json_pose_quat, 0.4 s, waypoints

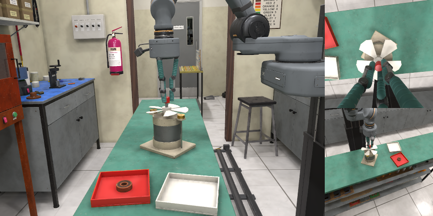R 493 5 1046, -1 0 -100, 59 -81 -1, 20. Base. Camera 458 897 1232, 5 -97 -24, -100 -5 -3
{"arm": {"position": [0.493, 0.005, 1.046], "rotation": [0.001, -0.950, -0.311, 0.006], "gripper": 0.020}, "base": [0.000, 0.000, 0.000]}

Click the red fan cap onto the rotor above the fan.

{"arm": {"position": [0.493, 0.004, 1.030], "rotation": [0.002, -0.950, -0.311, 0.004], "gripper": 0.011}}
